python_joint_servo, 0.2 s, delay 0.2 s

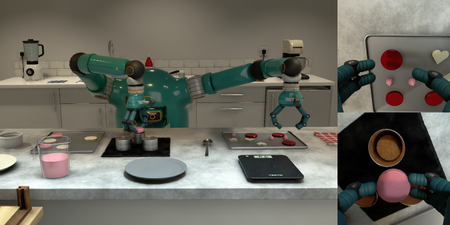R joints 142 42 -98 76 120 -85 87, 550 -20 72, 0 0 -100, 88 -47 0, 44, tips 0 -33 130, 12 27 131, -12 30 130. L joints 132 95 -102 64 -73 95 -96, 517 566 73, 1 0 -100, -2 -100 0, 54, tips 0 36 133, 12 -35 134, -12 -35 134. Torso joints 374. Base. Camera 2003 127 448, -98 -2 -21, -2 100 -1
right.servo_j([2.473, 0.728, -1.705, 1.323, 2.088, -1.488, 1.522])
right.gripper.move(0.044)
right.move_thumb(0.000, -0.033, 0.130)
right.move_index(0.012, 0.027, 0.131)
right.move_middle(-0.012, 0.030, 0.130)
left.servo_j([2.299, 1.658, -1.778, 1.114, -1.281, 1.666, -1.683])
left.gripper.move(0.054)
left.move_thumb(0.000, 0.036, 0.133)
left.move_index(0.012, -0.035, 0.134)
left.move_middle(-0.012, -0.035, 0.134)
torso.move(0.374)
base.move(0.000, 0.000, 0.000)

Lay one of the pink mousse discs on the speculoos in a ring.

right.servo_j([2.433, 0.574, -1.686, 1.158, 2.066, -1.484, 1.516])
right.gripper.move(0.041)
right.move_thumb(0.000, -0.031, 0.130)
right.move_index(0.012, 0.025, 0.130)
right.move_middle(-0.012, 0.029, 0.130)
left.servo_j([2.300, 1.658, -1.778, 1.115, -1.280, 1.667, -1.683])
left.move_thumb(0.000, 0.036, 0.134)
